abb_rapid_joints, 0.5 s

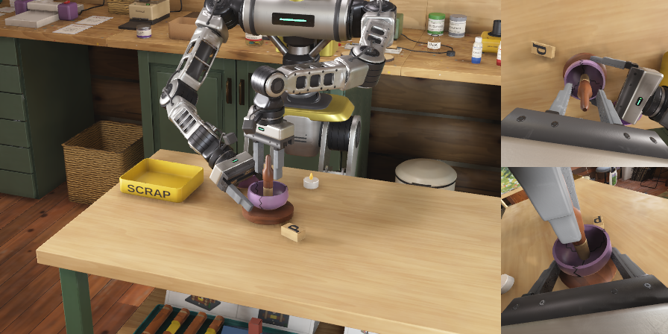R joints 43 14 -50 68 -97 40 -51, 571 50 36, 35 82 -46, 92 -40 0, 92. L joints 80 6 -73 48 -108 95 -167, 578 67 112, 0 0 -100, -45 -89 0, 46. Torso joints 435. Camera 2099 496 815, -87 -27 -40, -30 96 0
T_ROB_R: MoveAbsJ [42.8,14.2,-49.6,68.0,-97.1,40.4,-50.8], vmax, fine, tool0;
T_ROB_R: g_MoveTo 91.6;
T_ROB_L: MoveAbsJ [80.1,6.0,-73.4,47.6,-107.8,94.7,-167.1], vmax, fine, tool0;
T_ROB_L: g_MoveTo 46.2;
Set_torso [435.5];

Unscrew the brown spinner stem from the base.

T_ROB_R: MoveAbsJ [42.1,13.6,-49.3,66.1,-95.9,40.0,-53.5], vmax, fine, tool0;
T_ROB_L: MoveAbsJ [78.8,5.6,-74.1,46.6,-108.2,92.9,-167.6], vmax, fine, tool0;
T_ROB_L: g_MoveTo 43.2;
